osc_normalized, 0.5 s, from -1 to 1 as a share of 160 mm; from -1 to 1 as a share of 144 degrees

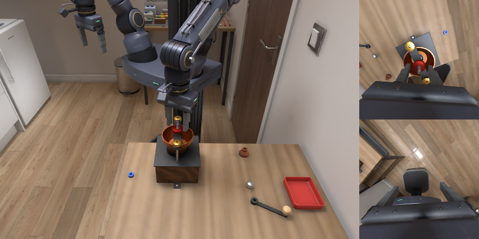R 368 -87 1129, 0 0 -100, 0 -100 0, 110. L 448 401 1021, 0 0 -100, 15 -99 0, 47. Base. Camera 924 778 1500, -63 -49 -61, -61 79 0

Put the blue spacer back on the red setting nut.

[0.000, 0.000, 0.000, 0.000, 0.000, 0.000, -1.00, 0.197, -0.158, 0.207, 0.000, 0.000, 0.049, 0.42, 0.000, 0.000, 0.000]
